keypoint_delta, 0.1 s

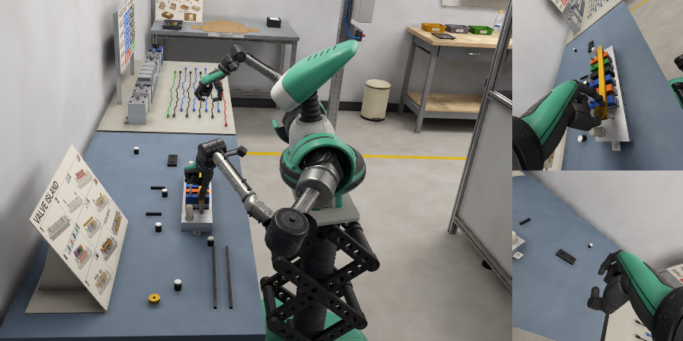R -143 672 1978, 0 100 -2, -100 0 -9, 16, tips 17 25 106, 17 68 108, 7 44 74, -10 40 66, -21 39 59. L -114 786 1439, -1 100 1, 42 1 -91, 5, tips 3 -33 125, 27 -60 125, 7 -45 70, -10 -42 62, -21 -41 56. Base. Camera 897, 3 44 90, 100 -7 0

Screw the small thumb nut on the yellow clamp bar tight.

R499500500505501501496501500t500500500m500500500r500500499l500500500 L499501500497499505501499497t497498500i504499500m500500500l500500500 B500500500
